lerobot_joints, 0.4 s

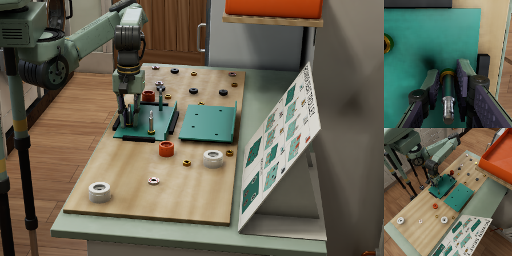R joints -55 103 68 142 65 92 7, 482 -94 37, 0 0 -100, -99 13 0, 19. Torso joints 618. Base. Camera 617 -1782 796, 2 91 -42, 100 -2 2
{"j1.pos": -55.1, "j2.pos": 103.4, "j3.pos": 67.9, "j4.pos": 142.2, "j5.pos": 64.5, "j6.pos": 92.2, "j7.pos": 7.2, "grip.pos": 16, "t1.pos": 617.8, "forward.pos": 0.0, "left.pos": 0.0, "turn_left.pos": 0.0}

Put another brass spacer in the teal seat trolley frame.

{"j1.pos": -55.1, "j2.pos": 103.6, "j3.pos": 67.6, "j4.pos": 142.0, "j5.pos": 64.2, "j6.pos": 92.4, "j7.pos": 7.2, "grip.pos": 24, "t1.pos": 617.8, "forward.pos": -0.1, "left.pos": 0.0, "turn_left.pos": 0.0}
